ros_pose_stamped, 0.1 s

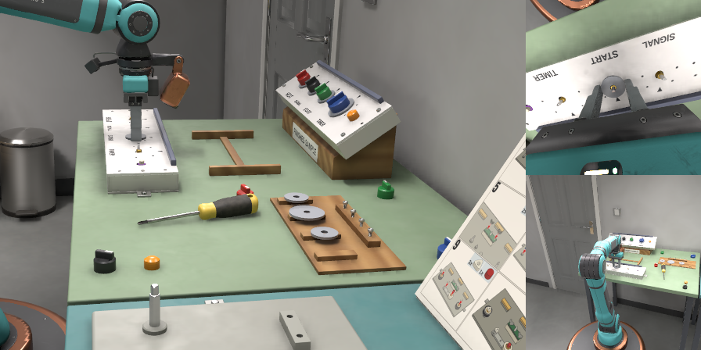R 368 178 50, 0 0 -100, -27 96 0, 41. Base. Camera 774 -1249 448, -10 95 -31, 99 11 4
pose: {position: {x: 0.3684, y: 0.1783, z: 0.0501}, orientation: {x: -0.138, y: 0.990, z: 0.000, w: 0.002}}
gripper: {position: 0.0408}
base: {forward: 0.0000, left: 0.0000, turn_left: 0.000}

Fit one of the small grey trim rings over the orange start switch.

pose: {position: {x: 0.3680, y: 0.1790, z: 0.0501}, orientation: {x: -0.138, y: 0.990, z: 0.001, w: 0.006}}
gripper: {position: 0.0558}
base: {forward: 0.0001, left: 0.0001, turn_left: 0.000}
